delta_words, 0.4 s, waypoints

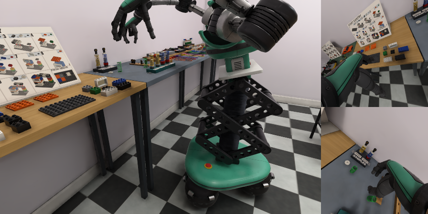R -178 65 1118, 1 100 1, -89 0 46, 39, tips 15 20 124, 24 74 125, 7 74 125, -10 40 66, -21 39 59. L -85 21 634, 1 100 0, 99 -1 -11, 96, tips 15 12 123, 21 -106 124, 4 -106 125, -13 -107 122, -28 -104 102. Base. Camera 1042, -1 41 91, 100 3 0

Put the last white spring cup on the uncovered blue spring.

R left 121 down 89 near 62 tipnear 1 ccw 26 tipleft 1 open 1t500500500m500500500r500500500l500500500 L right 0 tipaway 0 B500500500
